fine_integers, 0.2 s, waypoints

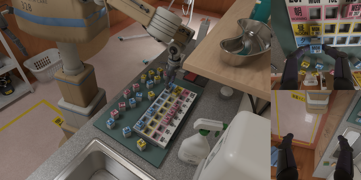R 283 -12 1274, 0 0 -100, 0 100 0, 126, tips 0 -74 146, 0 74 147. L -49 594 994, 0 0 -100, 97 -24 0, 27, tips 0 22 146, 0 -21 146. Base. Camera 671 660 1640, -67 -25 -70, -35 94 1
28343,-1208,127421,6,-31399,44,12610,0,-7438,14612,0,7363,14674,-4872,59368,99405,24706,19386,41,2693,0,2221,14553,0,-2132,14600,0,0,0

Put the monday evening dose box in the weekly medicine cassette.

28358,-1237,127418,4,-31408,44,12610,0,-7436,14613,0,7361,14675,-4792,59276,99445,24710,19385,45,1221,0,1358,14273,0,-849,14213,-4,1,2
